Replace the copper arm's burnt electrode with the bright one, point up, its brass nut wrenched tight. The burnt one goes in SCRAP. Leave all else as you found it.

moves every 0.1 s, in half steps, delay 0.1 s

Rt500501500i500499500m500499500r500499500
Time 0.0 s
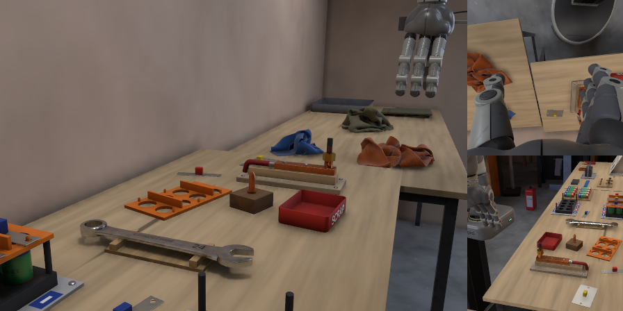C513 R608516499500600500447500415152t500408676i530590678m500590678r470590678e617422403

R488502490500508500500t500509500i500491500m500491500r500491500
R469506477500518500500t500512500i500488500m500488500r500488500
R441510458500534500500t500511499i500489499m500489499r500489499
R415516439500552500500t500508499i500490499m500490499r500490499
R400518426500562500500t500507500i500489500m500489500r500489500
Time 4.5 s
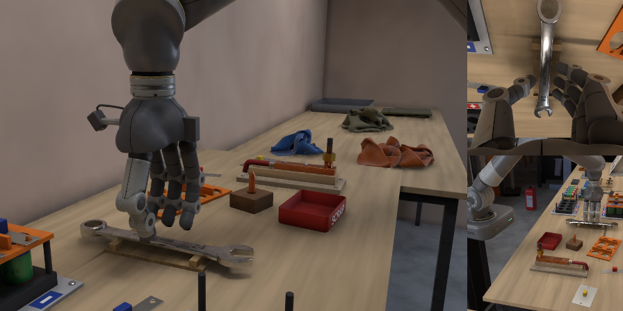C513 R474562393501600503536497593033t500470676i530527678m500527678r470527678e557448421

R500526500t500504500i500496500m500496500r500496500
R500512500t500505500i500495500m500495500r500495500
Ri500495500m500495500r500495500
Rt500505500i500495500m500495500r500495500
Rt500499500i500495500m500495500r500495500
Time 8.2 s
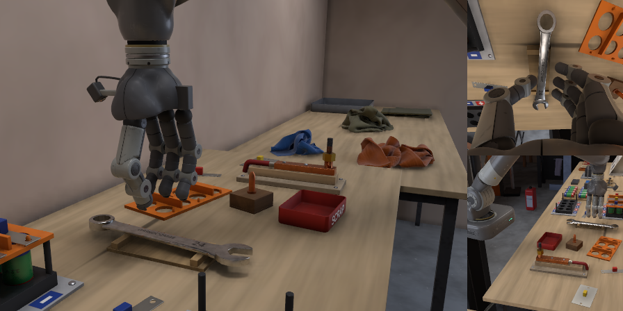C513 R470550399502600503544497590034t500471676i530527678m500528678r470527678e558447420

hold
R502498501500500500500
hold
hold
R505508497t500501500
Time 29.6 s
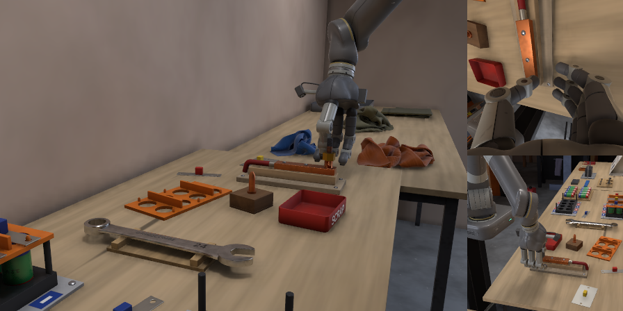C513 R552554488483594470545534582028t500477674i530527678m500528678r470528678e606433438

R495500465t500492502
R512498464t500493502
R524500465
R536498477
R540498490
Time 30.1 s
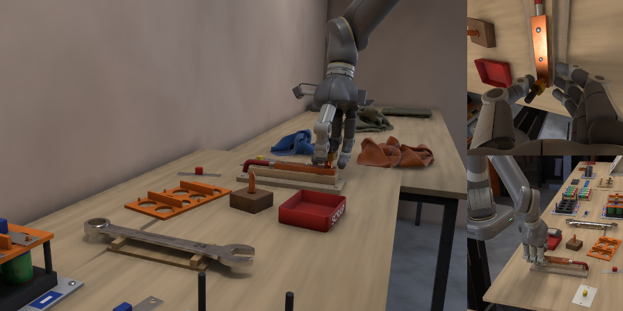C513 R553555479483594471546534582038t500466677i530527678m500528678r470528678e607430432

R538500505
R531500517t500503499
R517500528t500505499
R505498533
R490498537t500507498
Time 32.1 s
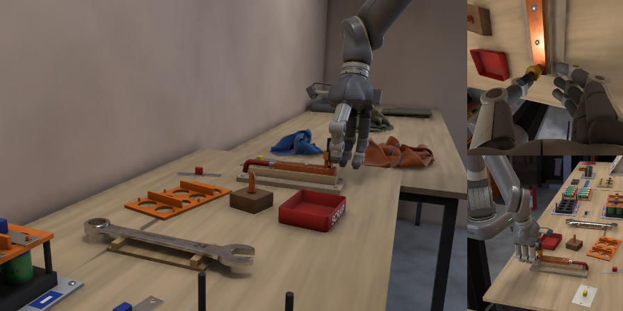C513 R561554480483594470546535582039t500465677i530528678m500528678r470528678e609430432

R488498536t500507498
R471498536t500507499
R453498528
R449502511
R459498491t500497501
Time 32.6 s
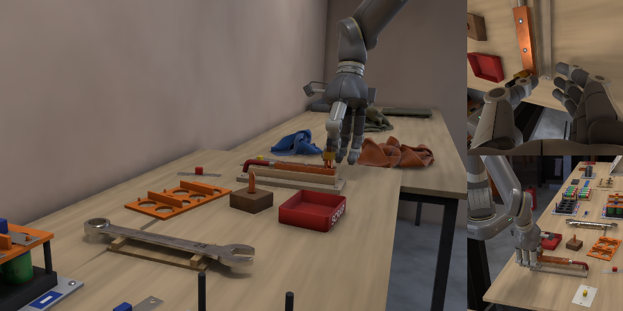C513 R556554488483594470545535582028t500476674i530528678m500528678r470528678e607433438

R470498481t500495501
R483500472t500494501
R497500468502500499500t500495501
R510494465512500493500t500495501
R524490467522500488500t500497501
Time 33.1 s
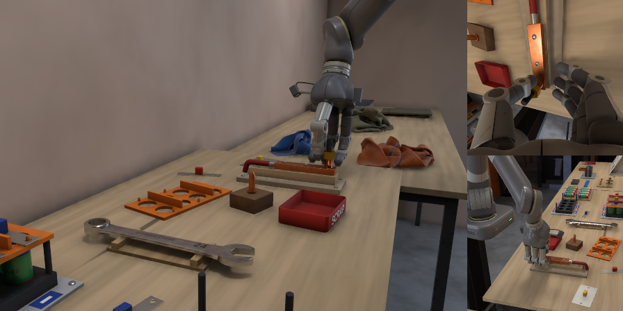C513 R550554482484595471546533583035t500470676i530528678m500528678r470528678e605430432

R534490476527500487500
R531490486527500485500t500502500
R497490487525500484500
R465488484525500484500t500503499
R468494489515500490500t500503499
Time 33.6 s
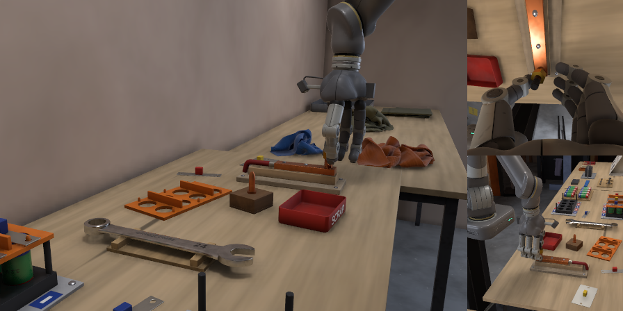C513 R555551477497600495549506587036t500468676i530528678m500528678r470528678e606425416

hold
hold
hold
R501496498500528500500
R500496500502556501500t500504500i500497500m500497500r500496500
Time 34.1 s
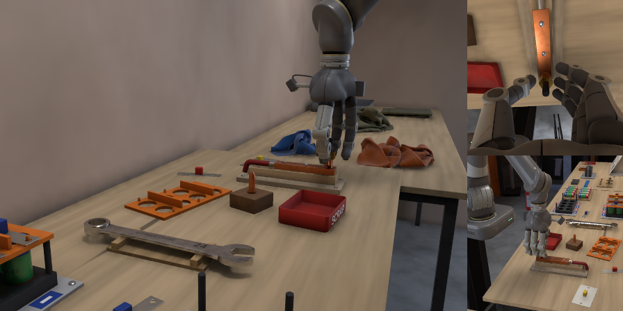C513 R552551476500600500552500586034t500470676i530528678m500528678r470528678e605425415

R500496500500566500500t500505500i500496500m500496500r500495500
R500496500500562500500i500496500r500495500
R500498500500538500500t500505500i500496500m500496500r500495500
R500498500500512500500t500504500i500496500m500496500r500496500
Ri500496500m500496500
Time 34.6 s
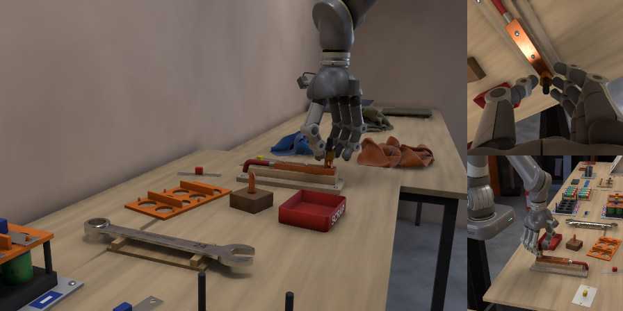C513 R552550476500600500585500552024t500476676i530523678m500523678r470522678e605425414

R500500500500500500500t500503499i500499500m500499500
R500500500500496500500t500508497i500497499m500496499r500497499
R500502500500470500500t500512495i500496498m500495498r500495498
R500502500500442500500t500509496r500496498
R500500500500422500500t500509497i500497499m500492498r500496499
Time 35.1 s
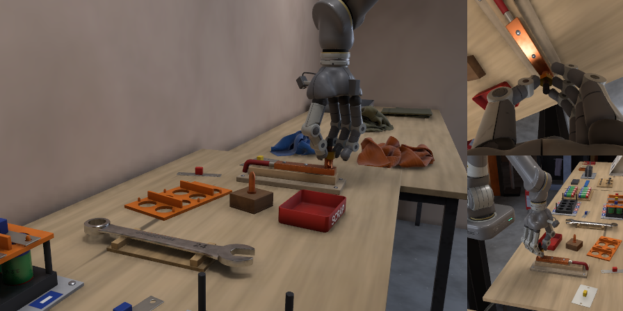C513 R552550476500600500572500570019t500480674i530517676m500523678r470516676e605425414

R502500501500410500500t500507498
R502500501500404500500t500508498
R501500502502404501500e511500505
R501500502502408501500t500506498
R501500502500418500500t500505499i500500501m500493498r500501501
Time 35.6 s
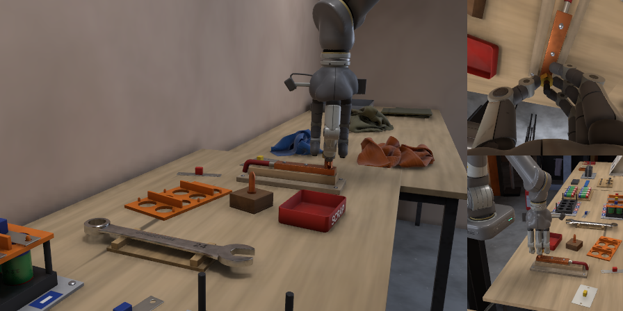C513 R552550476500600501500499600019t500480675i530516676m500523678r470514676e607424415

R499500502500434500500t500504499i500501501m500495499
R499496502500466500500i500502501r500502501
R498494499t500503499m500496499
R498496499498500499500t500502500i500502501r500502501
Rt500501500i500502501m500497499
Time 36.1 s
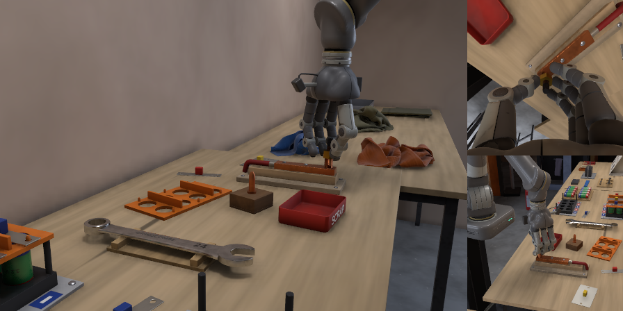C513 R552549476499600501463499593020t500479675i530517677m500523678r470515677e607424415

R499500502500500500500t500501500i500502501r500502500
Rt500500499i500502500r500502500
R500492500m500498499
R500472500
R501454498t500503499m500497499
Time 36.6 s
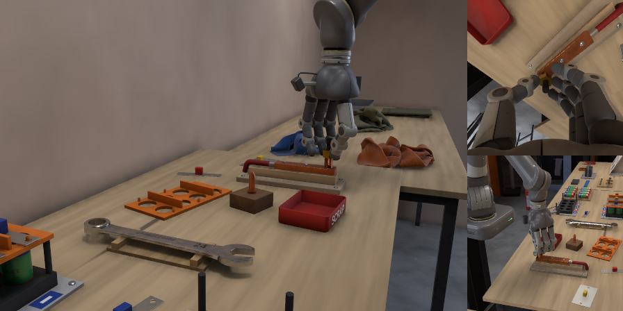C513 R552546476499600501462499593022t500477675i530520678m500522678r470518678e607424413

R501448498t500506499i500498500m500496499r500498500
R498454499t500509498i500496499m500494498r500496499
R493464496
R483474487t500506498
R466486474t500503499i500500501m500494499r500501500
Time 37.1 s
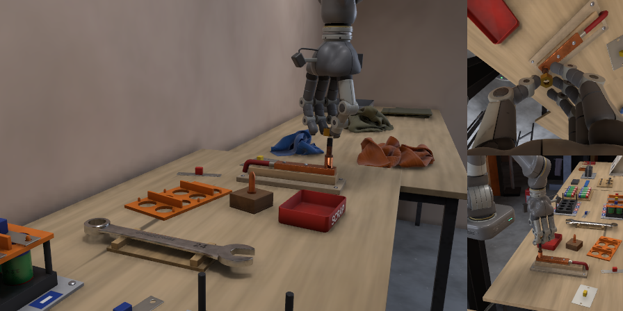C513 R551536475499600501462499593020t500481675i530517677m500524678r470515677e609423407

R448494463t500501500i500501501m500494499
R431502449t500499500i500502501m500495499
R417506439r500502500
R409510433i500502500m500496499r500502501
R409512433
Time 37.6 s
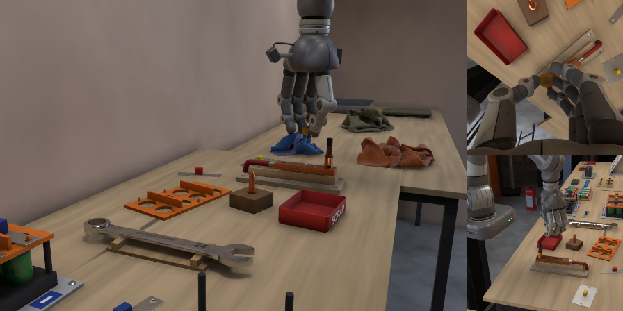C513 R533535462500600501462499593021t500478676i530518678m500523679r470517677e604424410

R413514434498500501500t500501500
R421512440
R434514452m500496499
R452518464m500497499
R469520477e482510520
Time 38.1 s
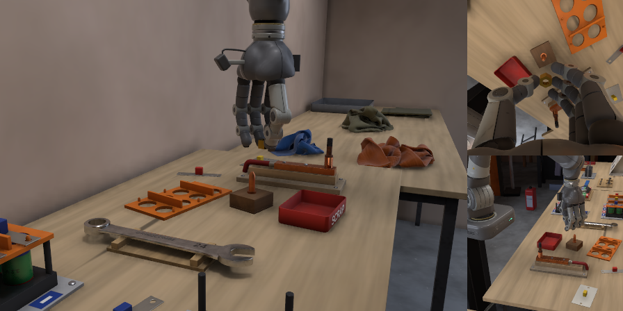C513 R512539446500600500462500593021t500478676i530519678m500522678r470518678e595427416

R483518487
R493510496
hold
hold
hold
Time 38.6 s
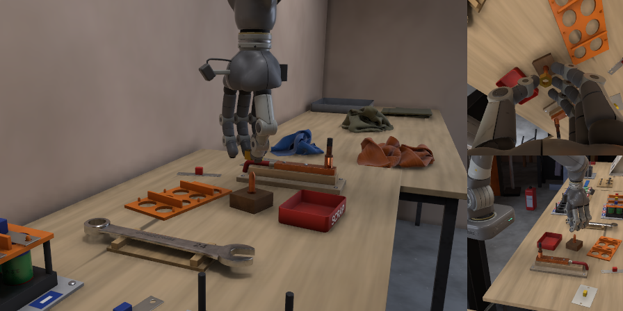C513 R509542444500600500462500593021t500478676i530519678m500522678r470518678e593428418

hold
R502524501
R503546503502502499500
R501550502
R500544500500500500500
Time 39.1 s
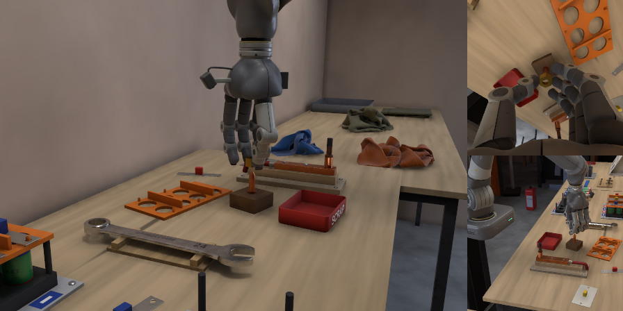C513 R509549444500600500463500593021t500478676i530519678m500522678r470518678e590430421

R502542501
R502540501
R500526500
R500514500t500501500m500499500
R500506500
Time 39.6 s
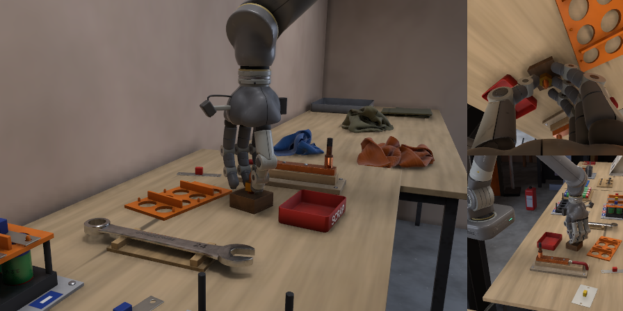C513 R509558444500600500463500593021t500478676i530519678m500522678r470518678e587432424

Rt500499500i500501500m500501500r500501500
R500500500t500498500i500503500m500502500r500503500
Rt500496500i500504500m500504500r500504500
Rt500495500i500505500m500504500r500505500
Rt500494500i500504500m500504500r500506500
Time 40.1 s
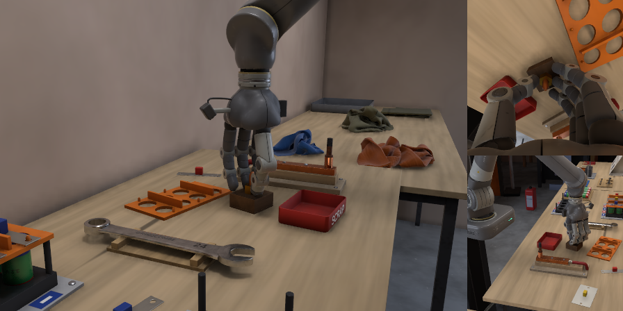C513 R509559444500600500463500593028t500475676i530523678m500526679r470522678e587432424

Rt500494499i500503500r500505500
R500496500i500502500m500501499
R500474500t500499500
R500450500t500501500m500499500
R504446501m500499500
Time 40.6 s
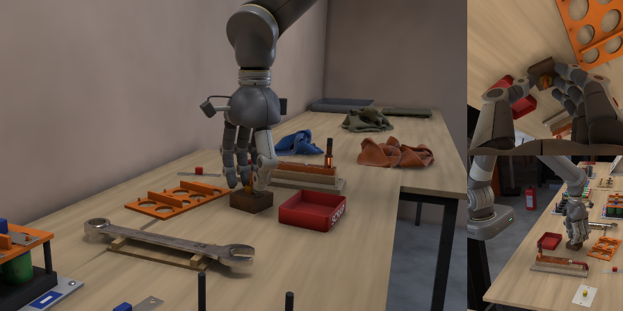C513 R509555444500600500463500593035t500470676i530526678m500528678r470526678e589430422

R509454507t500504500i500496500m500496500r500496500
R524466519502500501500t500505500m500495500r500495500
R539472530i500496500m500495500
R560474544502500501500t500502500i500499500m500499500r500499500
R576474555504500501500t500507498i500496499m500496499r500496499
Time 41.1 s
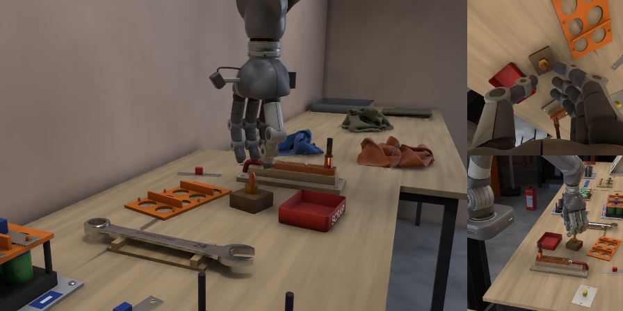C513 R516544449499600502463498593025t500475676i530522678m500522678r470522678e598426415

R588474564506500502500t500502500i500499500m500499500r500498500
R595474568506500502500t500506498i500497499m500496499r500496499
R595478568506500502500t500499501i500501501m500501500r500501500
R590480565t500498501
R574486554504500499500
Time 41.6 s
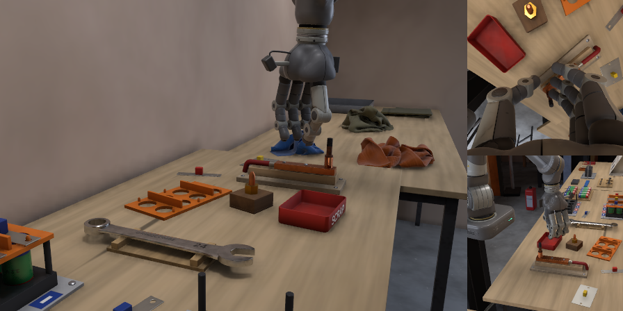C513 R543537469496600507463492593020t500478675i530521678m500521678r470520678e609422404

R556496543504500499500
R538508527
R522520517502500501500t500504500i500495499m500497500r500497500
R509534507i500494500m500496500r500496500
R502542501t500505500r500496500
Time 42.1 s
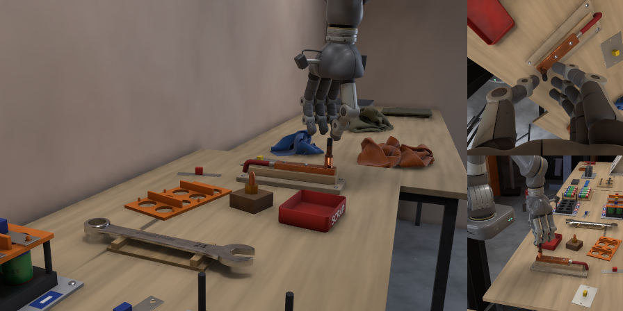C513 R552539476496600509463490592019t500478676i530520678m500521678r470520678e610422404

R498532499t500505500i500495500m500496500r500496500
R500518500t500504500m500496500r500496500
Rm500496500
Rt500504499i500498500m500499500
R498500499t500508497i500496499m500497499r500497499
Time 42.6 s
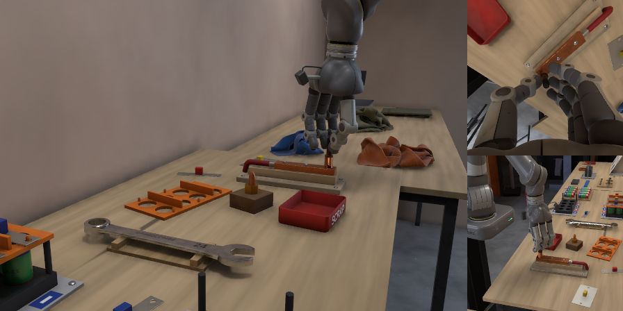C513 R552545476496600509463490592010t500483676i530514678m500516678r470514678e609423407

Rt500511495i500494498m500495498r500496498
Rt500508496i500496498
Rt500507497i500497499m500493497
R500496500t500505498i500499500m500493498r500499500
R500480500
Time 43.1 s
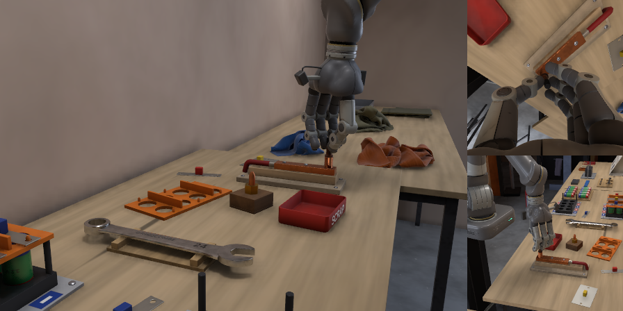C513 R552546476496600509463490592007t500486674i530508676m500517678r470511676e609423407

R500464500
R501460496500498500500t500504499
R498464491500496500500i500501500r500501500
R492470475500486500500
R488478455498476499500t500504499m500494498r500501501
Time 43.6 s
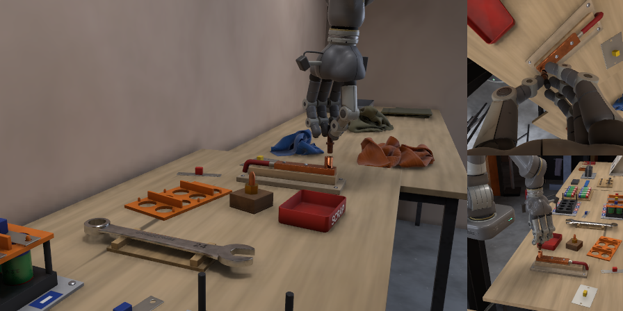C513 R551536473495599509458490590008t500486675i530509676m500517678r470511676e611422400

R480486430501464498500t500503499
R475492412501454498500i500501501
R470500400498448499500t500502499m500495498e513500446
R472508401498448499500r500501500
R476520416498454499500t500501500m500496499
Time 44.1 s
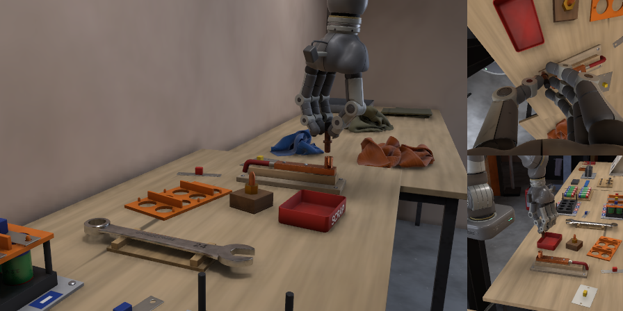C513 R544535450493600507424490565008t500485675i530510677m500517678r470512677e615422386

R481528434498464501500i500501500
R487540457498476501500
R493546473500486500500
R495530488500494500500
R499510498t500501500m500497499
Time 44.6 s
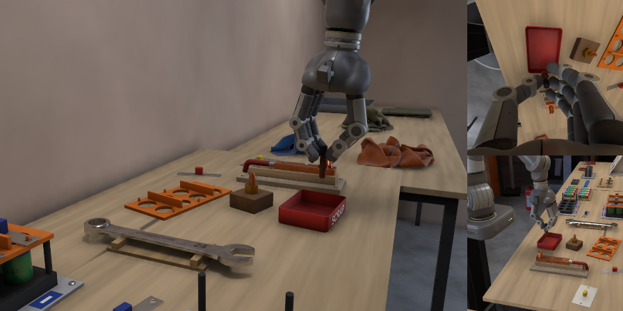C513 R541544438492600505412490547009t500484676i530511677m500516678r470512677e615422387

hold
hold
R499508502r500501500
R499520502m500498499
R499534502
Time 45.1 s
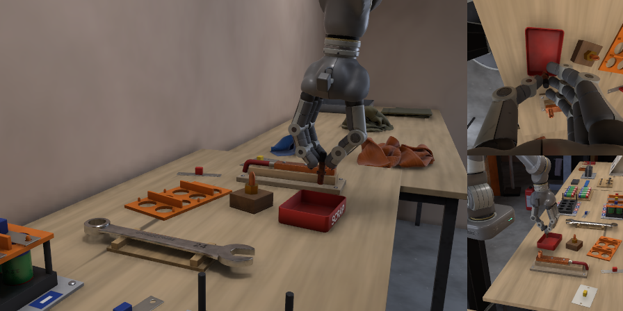C513 R541546439491600505413490547009t500484676i530511677m500516678r470513677e614422389

R499544502500502500500
R499544502
R501538498m500497499
R498522491
R492508485
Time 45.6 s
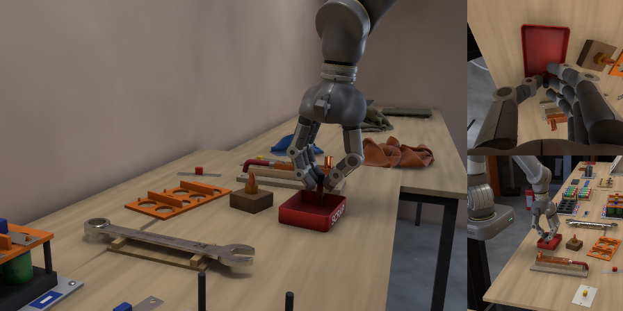C513 R541557438492600504413491548009t500484676i530511677m500516678r470513677e610422397

R488504478
R485508471
R483516470
R486520475m500498499
R488520482t500501500m500499500
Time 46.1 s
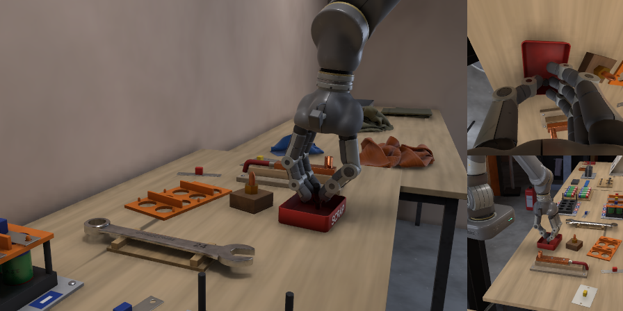C513 R537559432492600505413490548009t500484676i530511677m500516678r470513677e607422399

R493518488t500499500i500501500m500501500r500501500
R498512493t500497500i500503500m500503500r500503500
Rt500496500i500504500m500504500r500504500
Rt500495500i500505500m500505500r500505500
Rt500494500i500508501r500505501
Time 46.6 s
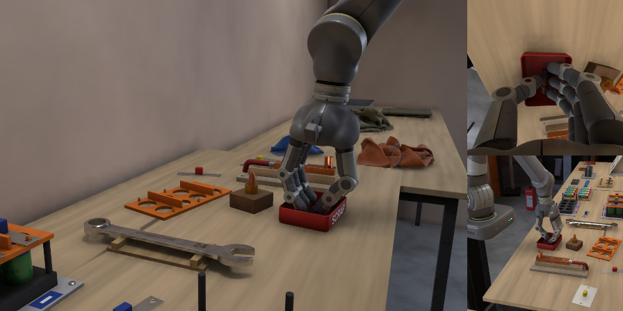C513 R536563429492600505413490548015t500481676i530514677m500519678r470516677e606423401

Rm500502500r500504501
hold
Rr500502500
hold
R500482500i500501500
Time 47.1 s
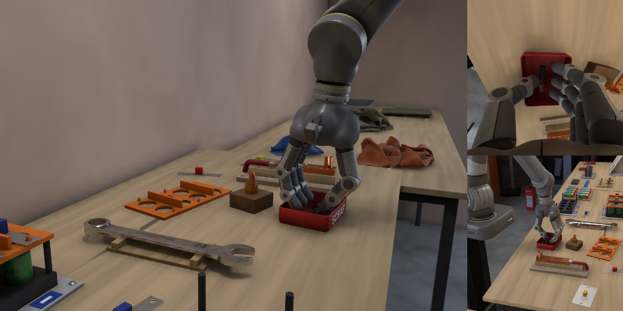C513 R536563430492600505413490548022t500476676i530521678m500522678r470521678e606423401

R500454500
R495436503500498500500
R488434507500494500500
R470442517500488500500
R453450526500482500500
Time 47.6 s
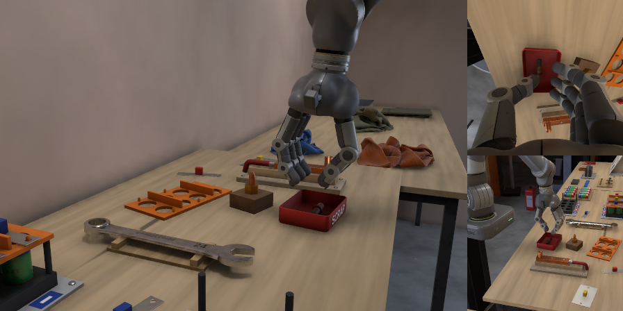C513 R533547431491599505411490544023t500476676i530521678m500522678r470522678e612422392

R438462537500476500500
R425472545500470500500
R423484545500468500500
R431496539500472500500
R451506528502480501500
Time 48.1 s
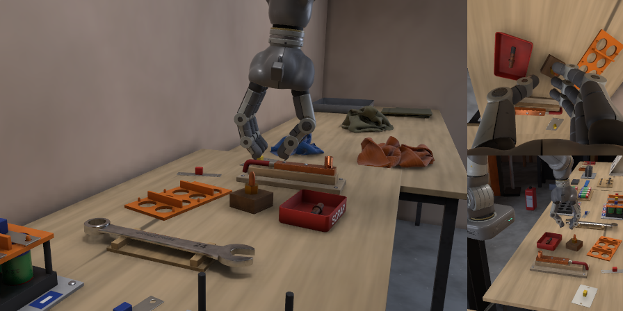C513 R512541443491600502402490517023t500476676i530521678m500522678r470522678e601424409

R468514518502488501500
R483512508501494502500e490508526
R495506503e501502513
Re502500501
R501500498500500500500
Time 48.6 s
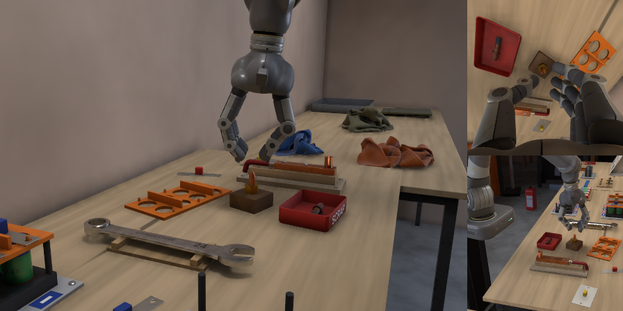C513 R509543444490599502401490513023t500476676i530521678m500522678r470522678e598426415

hold
hold
R501514498
R501536496
R501548498498500499500
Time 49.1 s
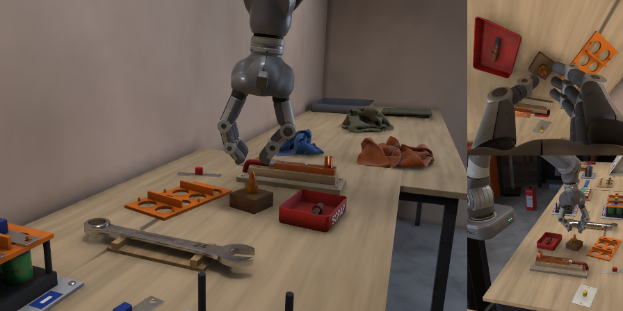C513 R509547444490599502401490513023t500476676i530521678m500522678r470522678e596427417

R500546500t500502499i500499500m500499500
R500536500t500506499i500495500m500495500r500495500
R500524500
R500514500t500505500i500495500m500495500
Rt500504500i500495500m500495500r500495500
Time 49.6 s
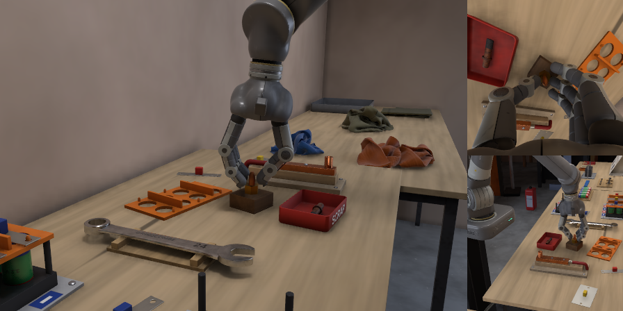C513 R509556444490600501401490513013t500481676i530517678m500517678r470517678e593429421

Rt500504500i500496500m500495500r500495500
Rt500503499i500498499m500498499r500499500
Rt500510496i500496498m500495497r500496498
Rt500516493i500493497m500491496r500494497
R500500500t500514493
